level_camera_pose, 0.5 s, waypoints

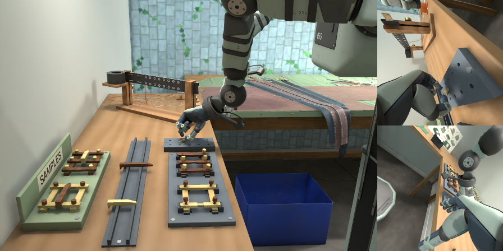R 144 331 1063, 1 100 0, -38 1 -92, 81, tips 13 -10 103, 18 89 104, 3 90 105, -11 90 102. L -16 369 918, -56 77 -31, 49 1 -87, 7, tips 14 -25 91, 15 -53 92, 5 -37 62, -8 -34 56. Base. Camera 399, 0 34 94, 100 -1 0
R536583516501600500462501408081t500500500i500500500m500500500r500500500 L496592479444577469549501413007t500500500i500500500m500500500r500500500 B500500500

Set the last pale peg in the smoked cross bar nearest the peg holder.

L496593479444577469549501413007i500499500m500500501r500500501
